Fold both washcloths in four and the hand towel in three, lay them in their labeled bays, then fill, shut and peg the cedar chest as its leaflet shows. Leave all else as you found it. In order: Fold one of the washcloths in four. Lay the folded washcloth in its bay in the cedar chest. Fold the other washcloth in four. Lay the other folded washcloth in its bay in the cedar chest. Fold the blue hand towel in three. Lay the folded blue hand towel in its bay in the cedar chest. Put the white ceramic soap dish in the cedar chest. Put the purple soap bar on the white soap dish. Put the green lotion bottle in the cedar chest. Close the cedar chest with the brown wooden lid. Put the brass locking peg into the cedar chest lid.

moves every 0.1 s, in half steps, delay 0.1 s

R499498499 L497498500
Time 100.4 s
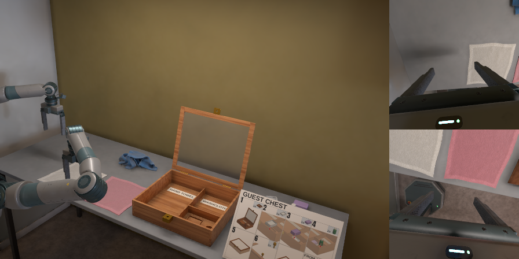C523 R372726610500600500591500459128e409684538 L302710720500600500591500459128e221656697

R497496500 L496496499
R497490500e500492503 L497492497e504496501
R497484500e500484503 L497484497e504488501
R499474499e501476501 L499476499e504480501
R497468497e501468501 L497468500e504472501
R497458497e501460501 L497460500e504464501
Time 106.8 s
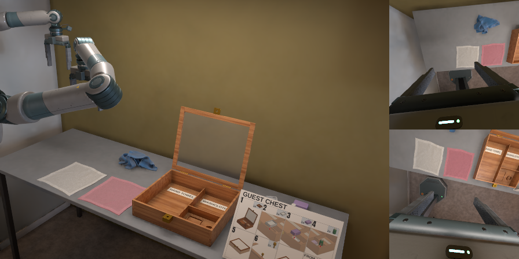C523 R393626608500600500591500459128e427584536 L322610718500600500591500460128e238556695

B518442501
B518440501
B519438501
B519437501
B519438501
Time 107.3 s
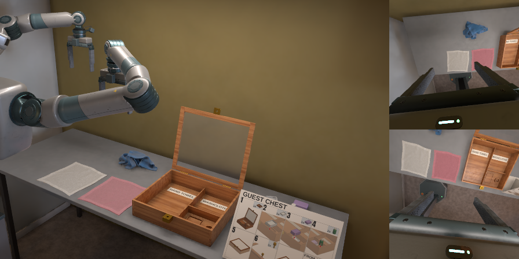C523 R426626604500600500592500460128e460584533 L355610714500600500592500460128e270556691

B518440502
B517444501
B516448501
B514454501
B512460501
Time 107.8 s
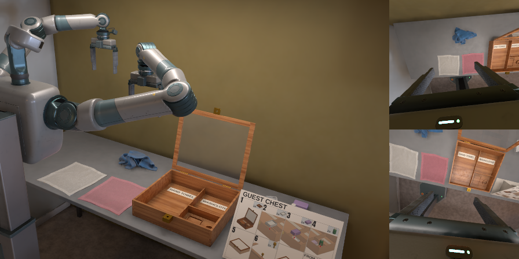C523 R458626601499600500592501460128e492584530 L386610710500600500592500460128e302556687

B510467500
B508475500
B505484501
B502492501
hold
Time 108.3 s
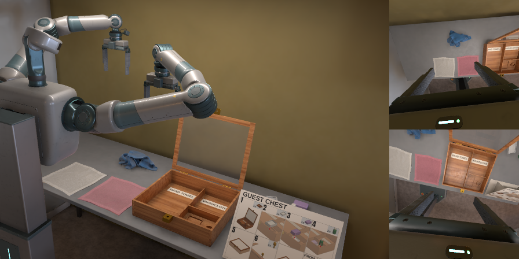C523 R472626600499600500592501461128e509584528 L401610709499600500592500461128e318556685

hold
hold
hold
hold
E504503
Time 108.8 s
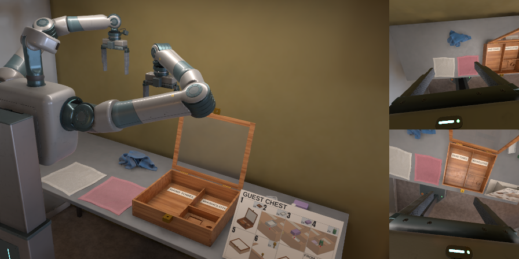C523 R471626600500600500592500461128e510584528 L400610709500600500592500461128e319556685

L496498499 E523519
E552542
E576561
E583566
E566553
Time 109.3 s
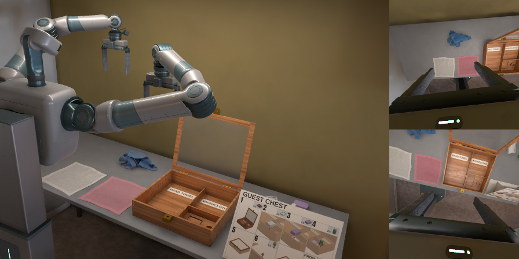C523 R472626600500600500592500461128e510584528 L400610709500600500592500461128e319556685

hold
hold
hold
hold
hold
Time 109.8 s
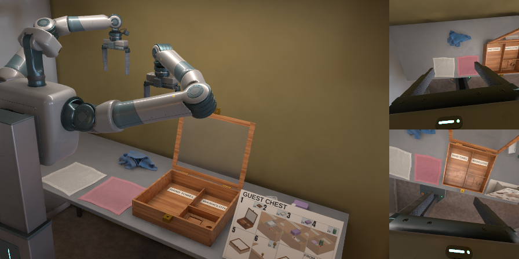C523 R472626600499600500592501461128e510584528 L400610709500600500592500461128e319556685

L495498498
hold
R494510502500504500460 L494508492500502500460
R489534511500512500460e509516516 L490524482500508500460
R483566522502522499460 L484550468500518500460
R480594535502532499460 L478576455502526499460
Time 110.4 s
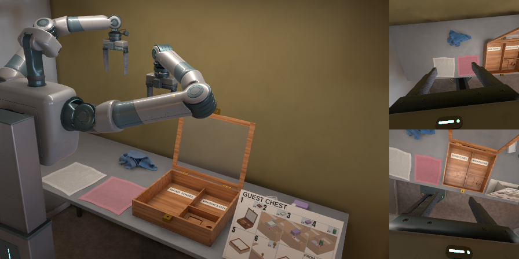C523 R472628600500600500591500458088e510585529 L400611708500600500591500459095e318556685

R475614543503538501474 L473596442502532499460e461530525
R474624546503542501500 L472608434502536499487e463536527
R471630545503542501500 L470612430500538500500e470538526
R474630546503544501500 L470616426500540500500
R474632546504544500500e508504569 L469616426500540500500
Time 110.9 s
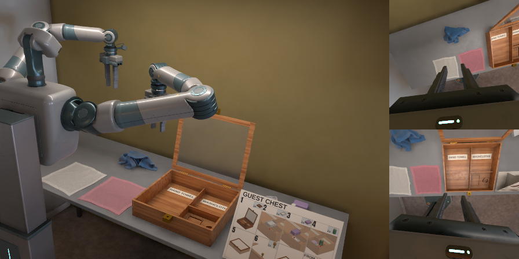C523 R468650609500600501577501437045e513588536 L395630697500600502581501441044e310562690

R475632548504544500500e507506577 L469616428500540500500
R472632547504544500500e505506587 L469616428501540502500
R470630546504544500500 L469616428501540502500
R467630540504544500500 L469616428500540500500
R463632535504546500500 L471616428500540500500
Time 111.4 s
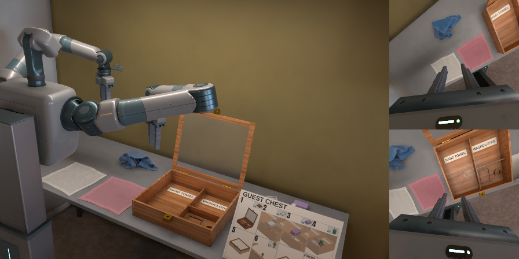C523 R463678619500600502554502416045e514589553 L390654683499600503561503421044e308571695

R455632528503546501500e497548610 L471616428500540500500e519556520
R445630519503546501500e492560614 L470616426500540500500
R436628508504546500500e491568611 L469616426502540499500
R429624498504546500500e485586607 L469616426502540499500
R424620489504546500500e480602600 L471616428502540499500
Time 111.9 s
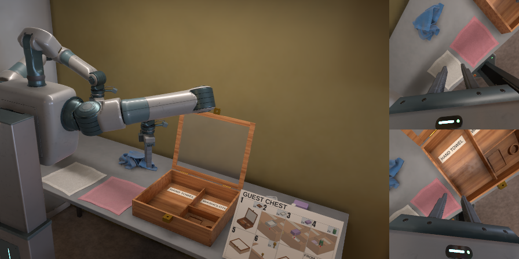C523 R454705624501600503525503403045e513599575 L384679668500600504536503407044e311582699

R419618484505546502500e477612593 L471616428501538502500
R417614475503546503500 L471616428501538502500
R417610464503546503500 L471616428501540502500
R418602446503546501500 L471614428502540499500
R422594429504546500500 L471616428502540499500
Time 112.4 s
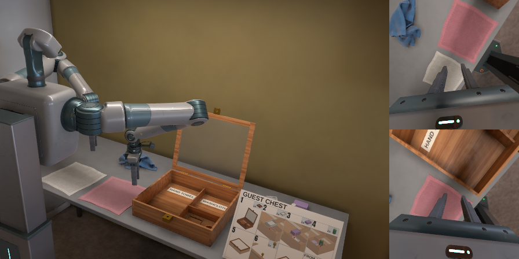C523 R439729621502600504493504400045e508622594 L379703654500600505509505401044e322599701

R427586416504546500500e467642503 L470616426502540499500
R432578407503544501500e468636486 L471616428500540500500
R442574416503538501500e470630465 L471616428500540500500
R456570432503530501500e477616447 L469616428502538499500
R472568455e481590451 L472616429502538499500e533628471
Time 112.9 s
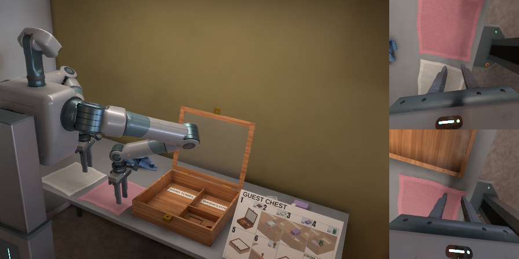C523 R424747605503600505462506408045e501651595 L374727640502600505481506402044e333621700

R485568474501510502500 L473614433502538499500e499656468
R493556488500504500500 L477608442502534499500e467664468
R494534496 L482594458500524500500e448650470
R495514498 L486582473500514500500e447620473
L492572486e448598475
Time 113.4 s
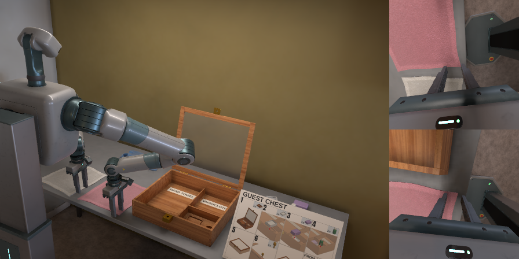C523 R421760599503600506455507411045e498665588 L369750627503600506457507410044e333651694

L494558492e456572480
Le470544487
hold
hold
hold
